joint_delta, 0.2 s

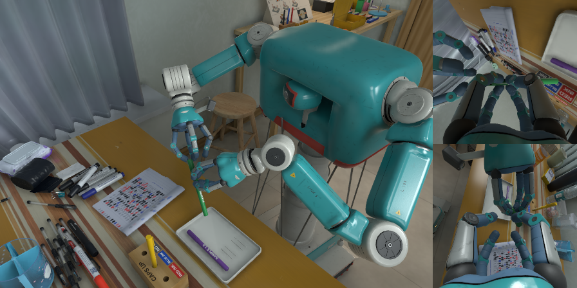R joints 59 31 -32 105 73 -74 84, 496 -8 169, 20 73 -66, 95 -30 -3, 36, tips 0 -26 123, 24 0 123, 0 24 122, -23 0 122. L joints 45 29 -32 120 34 -71 31, 521 47 142, 64 -57 -51, -47 24 -85, 8, tips 0 11 120, 12 0 121, 0 -11 121, -11 0 122. Torso joints 325. Base. Camera 787 529 680, -44 -66 -61, -83 55 0

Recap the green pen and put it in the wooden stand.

R503511508510512491498498t500502500i500500500m500500501r499500501 L442424542479319549618492t500474478i462500463m500537463r537500462 B500500500
